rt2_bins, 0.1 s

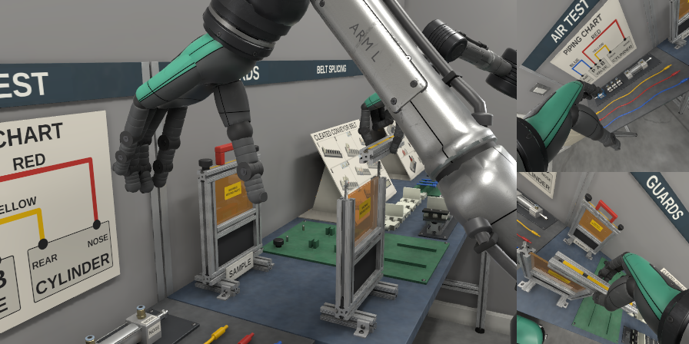R 398 -125 303, -1 0 -100, 100 1 -1, 20, tips 15 23 124, 23 58 126, 6 58 126, -10 42 56, -22 41 51. L 381 460 359, 0 0 -100, -100 0 0, 96, tips 15 12 123, 21 -106 124, 4 -106 125, -13 -107 122, -28 -104 102. Base. Camera 105 806 465, 51 -83 -21, -85 -52 -2

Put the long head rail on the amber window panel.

0 130 142 130 128 128 128 239 128 128 128 128 128 128 128 128 128 128 128 128 128 128 128 128 128 128 128 128 128 0 128 128 128 128 128 128 128 128 128 128 128 128 128 128 128 128 128 128
